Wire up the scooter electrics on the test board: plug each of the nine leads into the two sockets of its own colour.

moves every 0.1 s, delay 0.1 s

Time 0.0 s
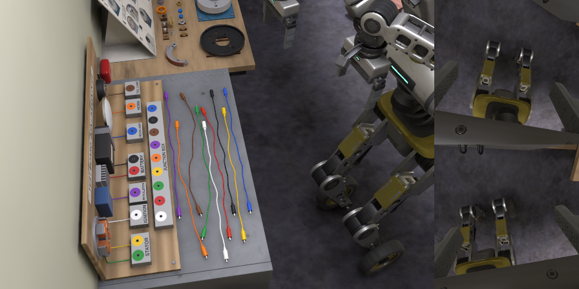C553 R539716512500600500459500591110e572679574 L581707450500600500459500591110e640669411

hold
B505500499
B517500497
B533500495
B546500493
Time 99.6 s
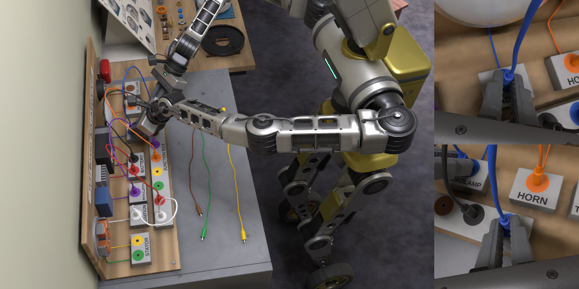C553 R445778500447574460440500580010e514711577 L432778477436574520530500595010e526722428

hold
R500499500500500500510 L500499499500500500510
R500499500500500500509 L500499499500500500509
L501500500
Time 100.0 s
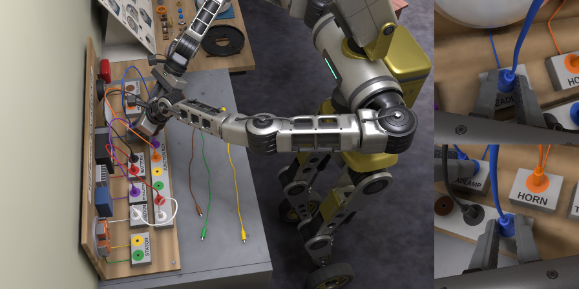C553 R445778500447574460440500580020e514710577 L432778477436574520530500596020e527722428

hold
hold
R502497502 L503497500
R505492504 L506491499
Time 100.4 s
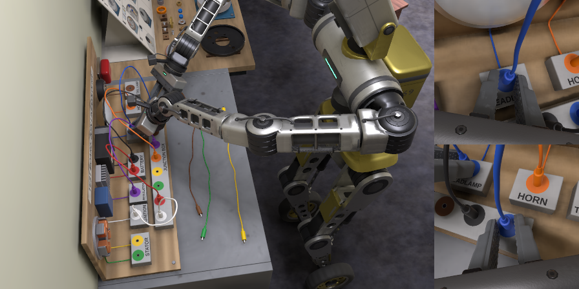C553 R445778500447574460440500580019e514710577 L432778477437575520530500596019e526722428

R509484506501499500500 L513482495499501500500
R512477508503498500500 L521474493498501499500
R513472509505496499500 L528467491497502497500
R513470508506495498500e507493506 L532463492496504495500e503467471
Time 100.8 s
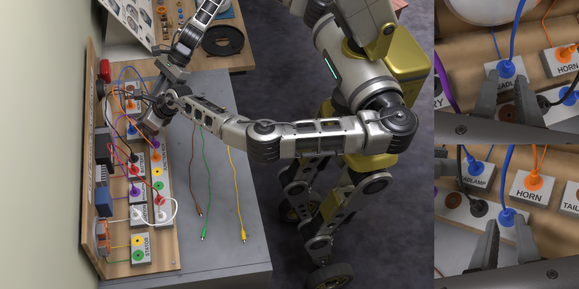C553 R449769504448576461438498578019e517707581 L439768475437576519531501595019e526715418

R512466506509493497500e507484505 L534462493494505492500e505465478
R511461505511491497500e504478501 L535462495492506491500
R511459503513489497500 L534464495491507490500
R511463502514489496504 L533468493491507489504
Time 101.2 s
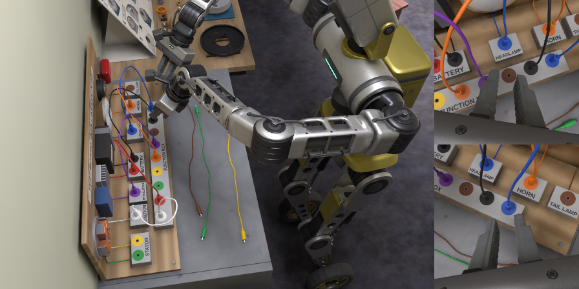C553 R455753506455583466429489569019e521701584 L454751472447584516539507592019e528700407

R511474503514489496500 L529479487490507489500
R513487504515489496500 L525489479490507489500
R513497504515489496500 L522498474490508488500
R513502504514489497500 L520502471490508488500
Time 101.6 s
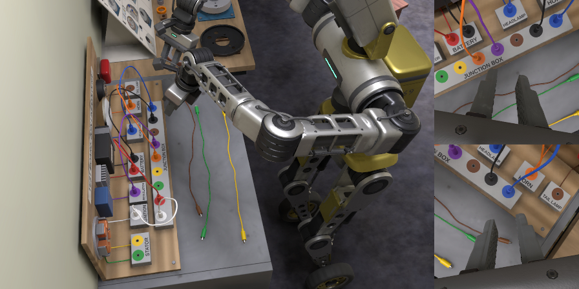C553 R460743508465591479417480552023e519694580 L467743465463593508550513586023e530692404

R514505505514489497500 L519504470490507489500
R514504505515488496500 L519504470490507489500e505495490
R514504505515488496500e495490490 L520504470490507489500e505495490
R514505505514489496500e495490490 L519504470491507489500e505497490
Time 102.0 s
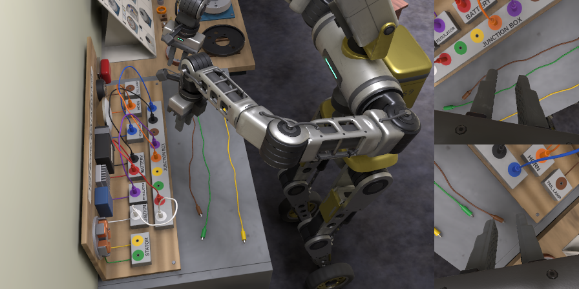C553 R467745510473596497407475529023e517690576 L476745450482598495563516576023e533690397

R512508504514489496500 L515509471491508489500
R508513504515489496500 L510513472490508489500
R503519503515489496500 L505519473490507489500
R500523502514488497500 L501522475490507490500
